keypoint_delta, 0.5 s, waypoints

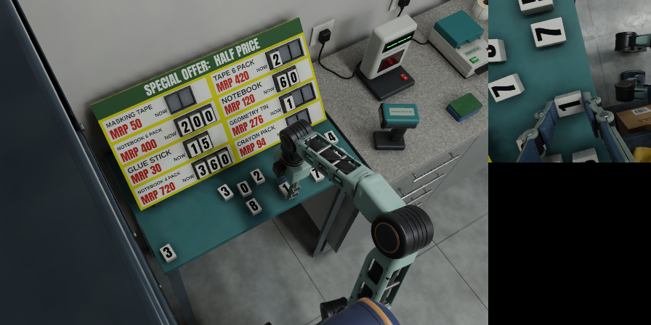R 146 1303 642, 0 100 0, 50 0 -87, 41. Base. Camera 1334, 1 87 48, 100 -2 0

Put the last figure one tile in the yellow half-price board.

R526387563470473554458505574 B500500500
